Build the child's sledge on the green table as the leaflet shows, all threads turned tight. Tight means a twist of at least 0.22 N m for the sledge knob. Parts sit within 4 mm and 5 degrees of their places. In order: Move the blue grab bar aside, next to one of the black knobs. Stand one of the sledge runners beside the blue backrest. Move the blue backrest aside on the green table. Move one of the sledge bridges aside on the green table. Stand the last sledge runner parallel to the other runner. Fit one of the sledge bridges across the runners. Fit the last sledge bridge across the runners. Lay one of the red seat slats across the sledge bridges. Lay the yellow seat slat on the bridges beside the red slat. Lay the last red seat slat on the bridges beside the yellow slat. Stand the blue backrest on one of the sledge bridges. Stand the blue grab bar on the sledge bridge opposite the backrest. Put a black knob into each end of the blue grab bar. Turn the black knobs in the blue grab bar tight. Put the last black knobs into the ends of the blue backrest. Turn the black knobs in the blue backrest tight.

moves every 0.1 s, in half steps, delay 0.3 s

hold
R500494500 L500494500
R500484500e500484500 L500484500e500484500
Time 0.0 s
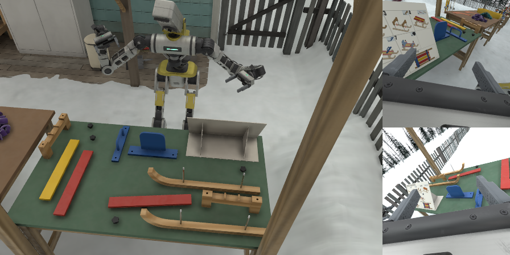C544 R389718634542511410411527462110e363784692 L569768621416519450449502586110e587794705

R500474500e503474500 L500474500e500472500
R500476500e503476500 L500476500e499472502
R500488500e502488501 L500490500e499486502
hold
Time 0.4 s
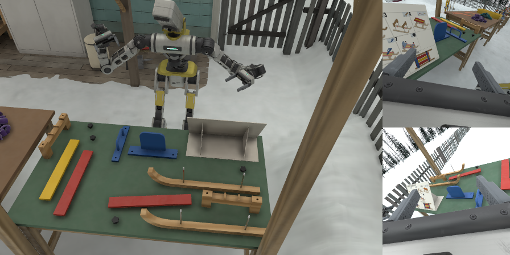C544 R388716634542511410411527462110e362782692 L569765621416519450449502586110e587792705

L500500500
hold
hold
R503518482506502502460
R507538463512502504460
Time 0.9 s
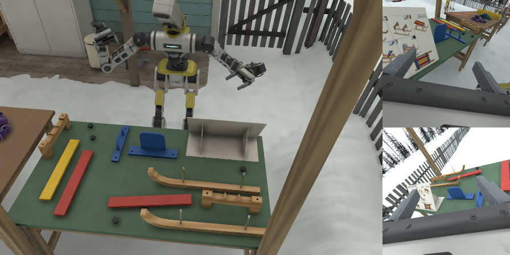C544 R388713634542511410411527462110e363779692 L569763621416519450449502586110e587789705

R513560442518504509460
R515572429523504509476
R515580422524506511500
R514582421524506511500
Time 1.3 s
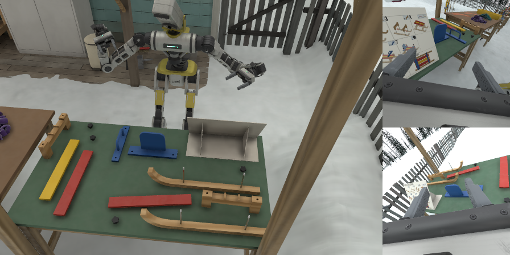C544 R390719629541517410411527465065e363780693 L569763621416519450449502586110e587789705

R515582422526506512500
R514580421527508510500e487474480
R514580421524508511500e492476467
R514580421524508511500e500482456
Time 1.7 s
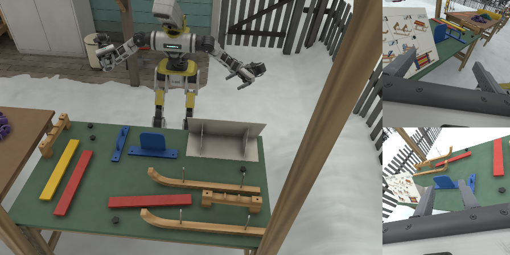C544 R393736613535536414407526473046e362779695 L569763621416519449449502586110e587789705

R514580421524508511500e510488443
R515580422524508511500e522494434
R515580422525510513500e531500428
R514578421525510513500e540502425
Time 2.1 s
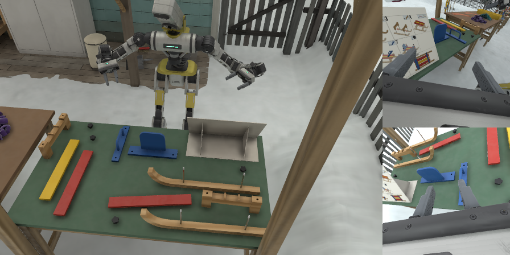C544 R396753596527554420404523483046e360774688 L569763621416519449449502586110e587789705

R514578421523510512500
R513580422523510512500
R514578423523510512500
R515576422523510512500
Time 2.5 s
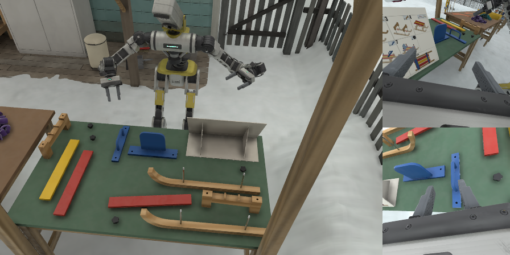C544 R399770579517570430402517492046e366774674 L569763621416519449449502586110e587789705

R515576422522510514500
R513574425522510514500
R511560438516508512500
R509542454511506508500
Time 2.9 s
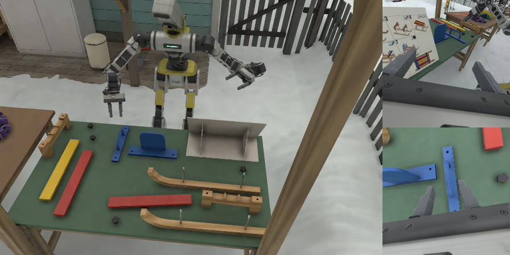C544 R401785565508581441400510500046e377773659 L569763621416519449449502586110e587789705

R503522475506504505500
hold
hold
hold
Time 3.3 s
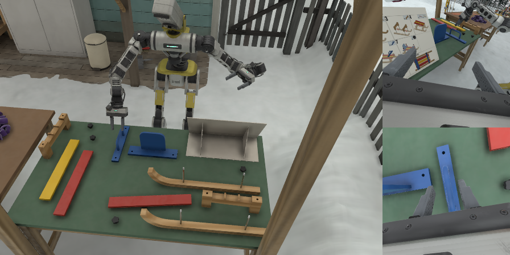C544 R404798551497588453400501507046e390768647 L569763621416519449449502586110e587789705

R500522500
R500546500
R502560501
R502560501
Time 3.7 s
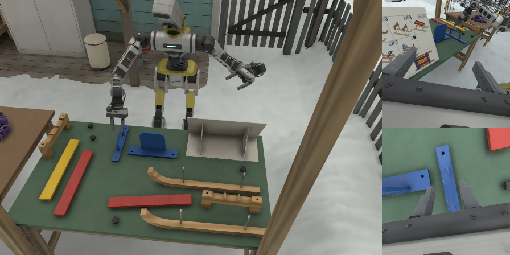C544 R404799551497588453400500507046e391767645 L569763621416519450449502586110e587789705

R500554500
R500542500
R500530500
R500520500
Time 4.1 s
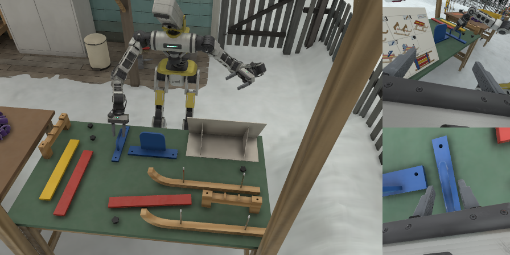C544 R404810551497588453400500507046e392771647 L569763621416519450449502586110e587789705

hold
hold
R500500500500500500460
R500500500500500500460
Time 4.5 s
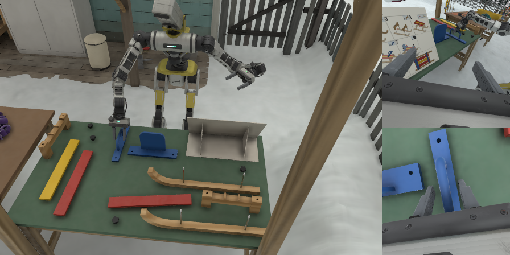C544 R404817551497588453400500507046e393773648 L569763621416519450449502586110e587789705

R500500500500500500460
hold
hold
hold
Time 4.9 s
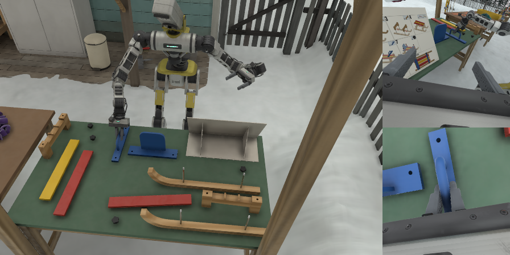C544 R404817551497588453400500507015e393774648 L569763621416519450449502586110e587789705

R499488502500502500500
R496478502500504500500
R487468508500512500500
R478468513500522500500
R469470519500530500500
R462476524500536500500e476494509
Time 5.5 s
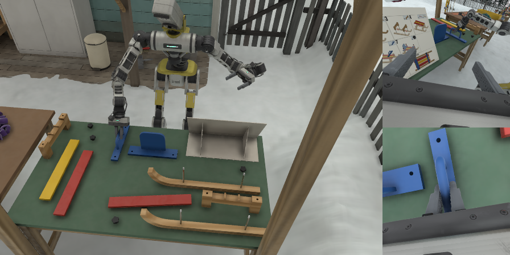C544 R403814552495588453400500510015e393773648 L569763621416519450449502586110e587789705

R461480526500540500500e470486510
R458482526500540500500e471484509
R458488526500540500500e477488508
R460496527500540500500e480488507
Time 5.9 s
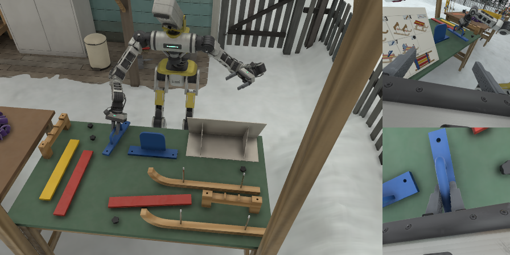C544 R396809556485588456405500532015e389772649 L569763621416519450449502586110e587789705

R460500527500540500500e482490507
R463498527500538500500e484488505
R461500529500538500500e484488505
R461498529500540500500e488488503
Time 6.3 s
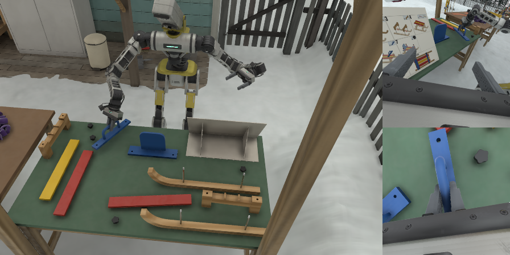C544 R388807562472588462419500559015e384769651 L569763621416519450449502586110e587789705

R460500527500540500500e486484502
R463500527500540500500e487482500
R461500529500540500500e486480502
R463500530500540500500e489484502
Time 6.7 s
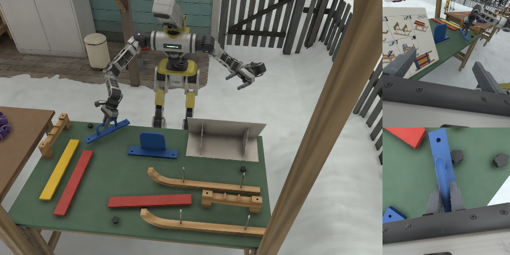C544 R380807567464588470436500577015e380767652 L569763621416519450449502586110e587789705

R461500529500538500500e492488501
R465506527500536500500e492486501
R475512521500528500500
R485516514500518500500
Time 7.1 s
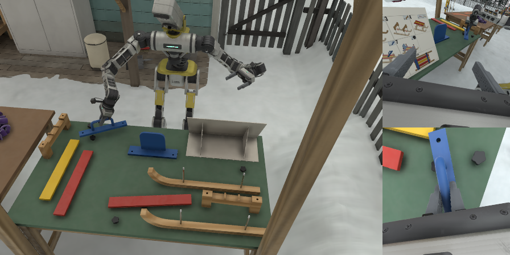C544 R372807573456588482462500592015e377763653 L569763621416519450449502586110e587789705

R492512507
R499504502500502500500
hold
hold
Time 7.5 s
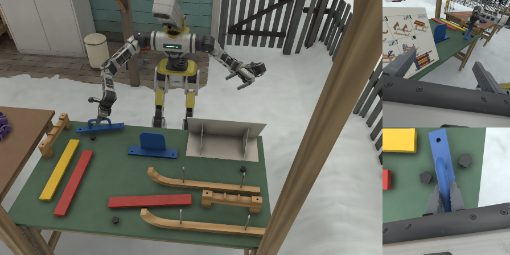C544 R366810578453588491483500598015e376762653 L569763621416519450449502586110e587789705

hold
R500512500
R500526500
R500532500
R500528500
R500520500
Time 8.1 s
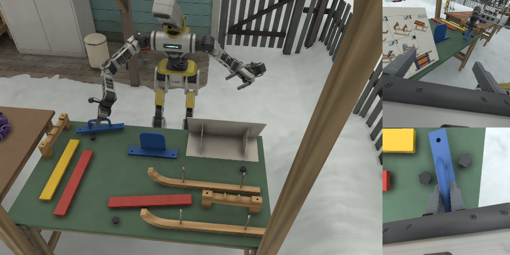C544 R366811578453588492483500599015e377763653 L569763621416519450449502586110e587789705

R500514500500500500515
hold
hold
hold
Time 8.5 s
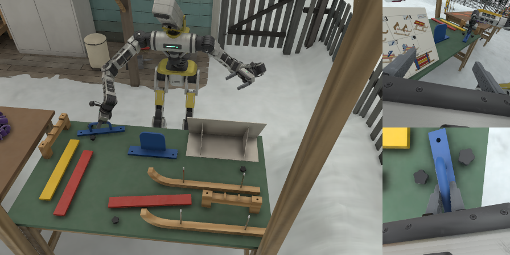C544 R366817578453588492483500598015e378765653 L569763621416519450449502586110e587789705

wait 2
R500488500
R500476500
R500456500
R500440500
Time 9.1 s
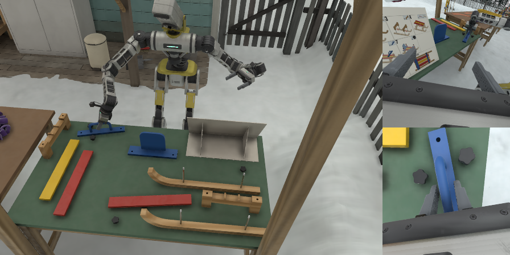C544 R366817578453588492483500598030e378765653 L569763621416519450449502586110e587789705

R500422500
R500410500e486450492
R500404500e488444489
R499402502e490440490
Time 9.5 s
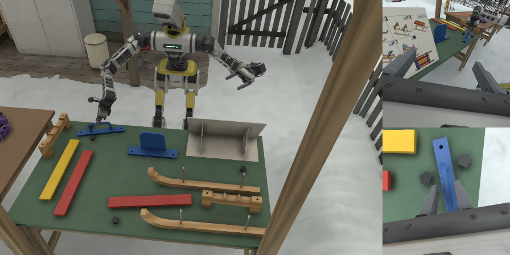C544 R366807578453588492483500598030e376762653 L569763621416519450449502586110e587789705

R499402502e493444492
R499400502e498442489
R500404500e502440491
R500408500e507444488
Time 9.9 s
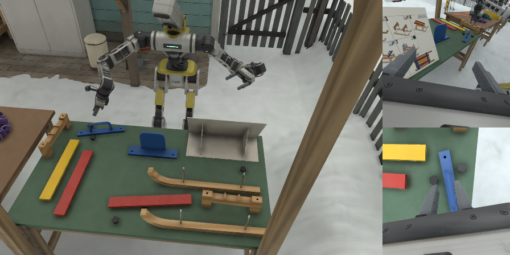C544 R366789578454588492483500598030e374751652 L569763621416519450449502586110e587789705

R500424500e508452493
R500448500e505462496
R500472500e504474495
hold
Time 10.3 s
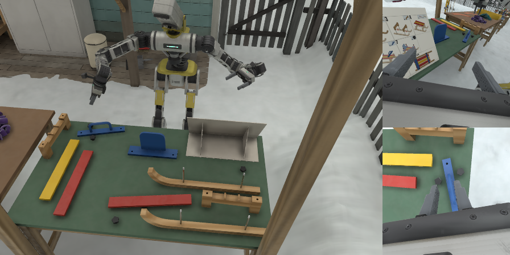C544 R366766578454588492483500598030e374739650 L569763621416519450449502586110e587789705

hold
hold
B500500501
B497500508
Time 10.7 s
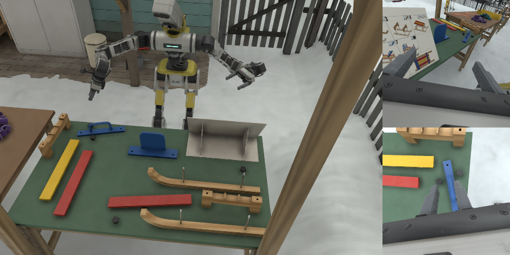C544 R366761578454588492483500598030e375733650 L569763621416519450449502586110e587788705

B492500522
R503498500 B487500538
L503500502 B483499552
R504500498 L503500502 B479499563
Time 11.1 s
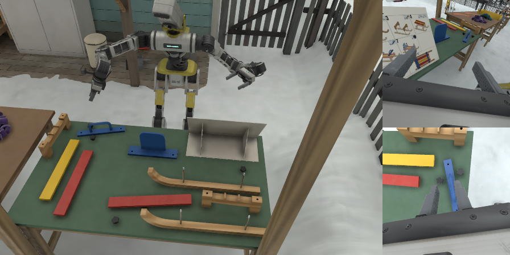C544 R368761577454588491481500598030e375733649 L570763623417519448448502585110e587788706

B476498570
B475498573
B476498571
B478499566
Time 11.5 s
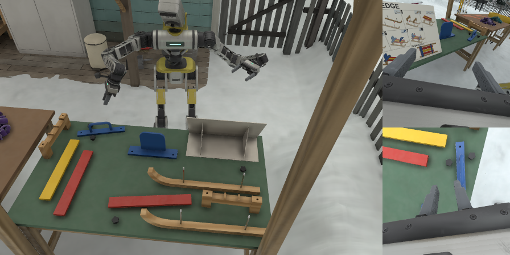C544 R392761568456588484466500594030e386733641 L584763647426519436435502576110e587788728

B480499558
B484499547
R497500500 B489500532
L498500496 B495500516
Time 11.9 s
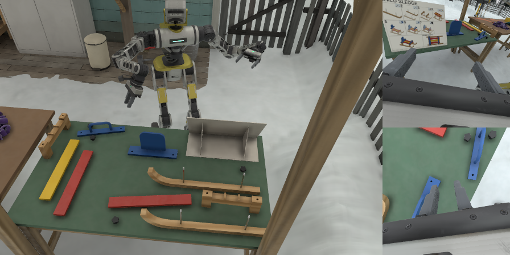C544 R423761564460588475447500585030e403733634 L595763680441519422421502561110e581788760

B503500508
R496502499 B512500514
B523501528
R504500498502500501500 B533501542
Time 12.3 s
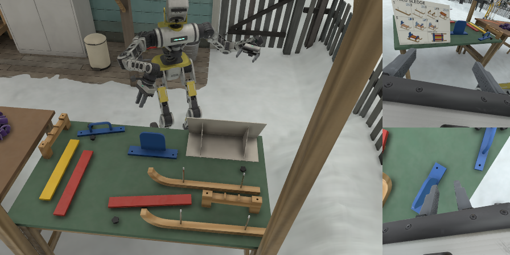C544 R436761564462588472440500580030e411733631 L598763693447519417416502554110e576788776

R507500498 L503502500 B542502554
B548503563
L502500501 B554503570
R503500500 B557504575
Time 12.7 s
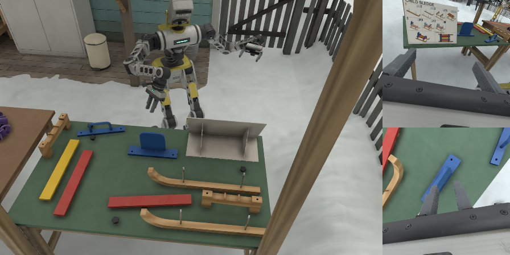C544 R456761551465588469433500575030e422733619 L605763695455519413411503546110e576788775

L500500500 B559504577
B558504576
B556504573
B551504567
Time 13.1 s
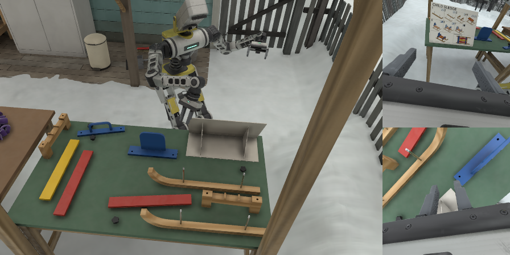C544 R505761529472588462419500559030e457733590 L621763702475519405404502526110e575788774

B544503558
B536502547
B527501535
R496498499 L498500499 B516500522
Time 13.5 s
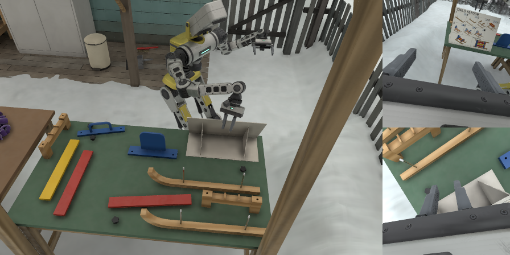C544 R558761519480588457409499541030e499733568 L635763712495519402400502506110e575788773

L498500499 B507500508
R493498500 L498498499 B507500493
B517499477
L504500495 B530499462
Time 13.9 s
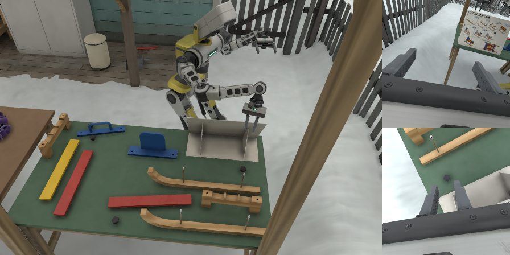C544 R581761518484588455405499532030e522733560 L640763717504519402400502497110e575788772

R501506496 B542498449
B550498439
R498502499 L500500497 B556497432
R498502499 B560496427
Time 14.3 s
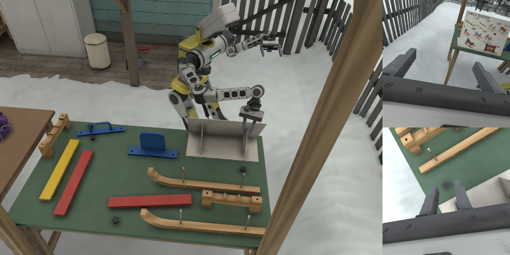C544 R575761511482588456407500538030e520733556 L647763705498519402400502502110e586788765

R498500499 B561495425
L500500497 B559496427
L500500500 B554497433
B547497441
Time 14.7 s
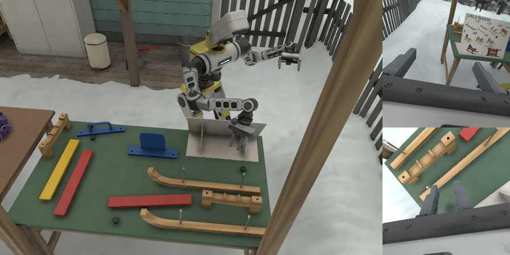C544 R558761488474588461417500555030e512733543 L667763664479519404402502522110e618788735

B539498452
B528499465
R502498501 L499500504 B516500479
R503498502
